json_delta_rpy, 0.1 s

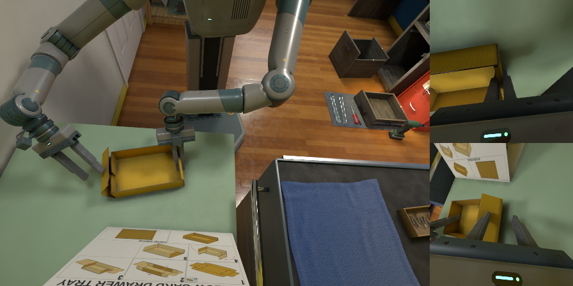R 536 -532 869, 48 44 -76, 1 -87 -50, 61. L 533 -241 801, 48 1 -87, -1 100 1, 9. Base. Camera 872 -250 1583, -47 18 -87, 21 97 9

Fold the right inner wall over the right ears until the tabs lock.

{"right": {"position": {"x": -0.6, "y": 9.7, "z": 0.1}, "grip": 0.53}, "left": {"grip": 0.00}}
